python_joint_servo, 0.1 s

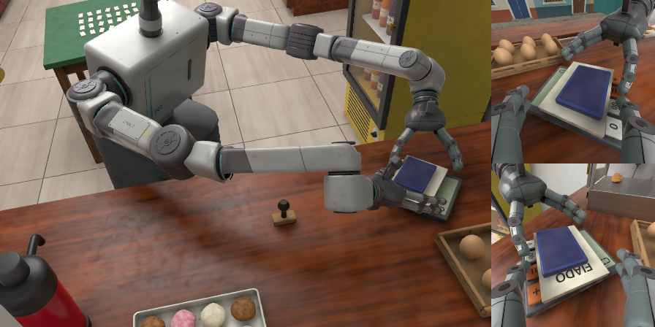R joints 103 10 -68 34 117 -59 31, 902 -36 50, 36 80 -49, 93 -36 8, 126, tips 0 -74 145, 12 73 147, -12 73 147. L joints 101 12 -59 35 109 -62 31, 903 58 50, 36 -80 -48, -93 -37 -8, 126, tips 0 74 146, 12 -73 147, -12 -73 147. Torso joints 151. Camera 1016 -754 791, -46 56 -69, 82 57 -8
right.servo_j([1.803, 0.180, -1.183, 0.590, 2.034, -1.021, 0.536])
right.gripper.move(0.126)
right.move_thumb(0.000, -0.074, 0.145)
right.move_index(0.012, 0.073, 0.147)
right.move_middle(-0.012, 0.073, 0.147)
left.servo_j([1.756, 0.203, -1.037, 0.613, 1.905, -1.074, 0.542])
left.gripper.move(0.126)
left.move_thumb(0.000, 0.074, 0.146)
left.move_index(0.012, -0.073, 0.147)
left.move_middle(-0.012, -0.073, 0.147)
torso.move(0.151)

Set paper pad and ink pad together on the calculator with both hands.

right.servo_j([1.822, 0.195, -1.173, 0.592, 2.030, -1.048, 0.546])
left.servo_j([1.763, 0.240, -1.041, 0.682, 1.898, -1.079, 0.592])
left.move_thumb(0.000, 0.073, 0.146)
